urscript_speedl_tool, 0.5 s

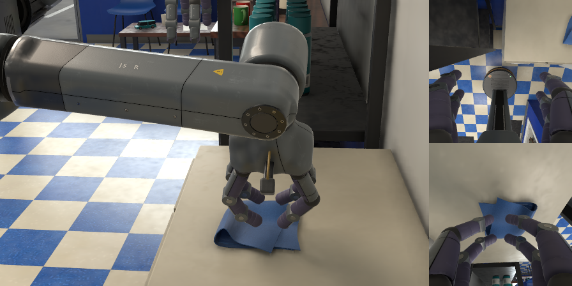R 71 413 763, 3 92 38, -99 -2 11, 21, tips 22 -21 174, 22 19 173, -22 17 173, -22 -18 173. L -54 214 1170, 0 100 0, -12 0 -99, 151, tips 22 88 176, 22 -88 176, -22 -88 176, -22 88 176. Camera 479, -1 37 93, 100 3 0

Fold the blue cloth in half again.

speedl(in_tool([0.021, -0.011, 0.043, -0.01, -0.07, 0.02]), a=5) # right
rq_move(193) # right
set_thumb([0.000, -0.003, 0.001]) # right
set_index([0.000, 0.005, 0.001]) # right
set_middle([0.000, 0.009, 0.001]) # right
set_ring([0.000, -0.007, 0.001]) # right
speedl(in_tool([0.000, 0.000, 0.000, 0.00, 0.00, 0.00]), a=5) # left
rq_move(0) # left
set_thumb([0.000, 0.000, 0.000]) # left
set_index([0.000, 0.000, 0.000]) # left
set_middle([0.000, 0.000, 0.000]) # left
set_ring([0.000, 0.000, 0.000]) # left
